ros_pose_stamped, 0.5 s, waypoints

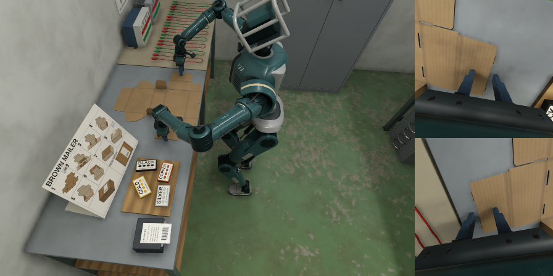R 473 -272 886, 0 10 -99, 1 99 10, 40. L 475 244 884, 0 -10 -99, 0 99 -10, 40. Base. Camera 186 1009 1965, 5 -58 -81, -100 -10 0
right_pose: {position: {x: 0.4732, y: -0.2718, z: 0.8856}, orientation: {x: 0.003, y: 0.999, z: 0.050, w: 0.001}}
right_gripper: {position: 0.0402}
left_pose: {position: {x: 0.4747, y: 0.2436, z: 0.8838}, orientation: {x: -0.001, y: -0.999, z: 0.051, w: 0.001}}
left_gripper: {position: 0.0398}
base: {forward: 0.0000, left: 0.0000, turn_left: 0.000}

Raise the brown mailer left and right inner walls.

right_pose: {position: {x: 0.4730, y: -0.2640, z: 0.8728}, orientation: {x: 0.003, y: 0.999, z: 0.047, w: -0.001}}
left_pose: {position: {x: 0.4750, y: 0.2358, z: 0.8720}, orientation: {x: -0.001, y: -0.999, z: 0.048, w: 0.000}}
base: {forward: -0.0001, left: 0.0000, turn_left: 0.000}
